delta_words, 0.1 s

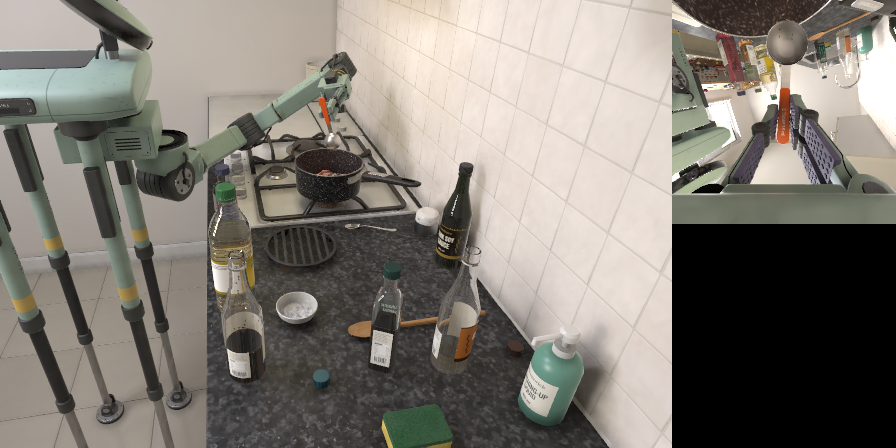R -12 403 1242, -17 26 -95, 94 -23 -24, 14. Base. Camera 1581, 2 52 85, 100 -3 0

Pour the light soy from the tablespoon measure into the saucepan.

R right 0 close 5 B500500500
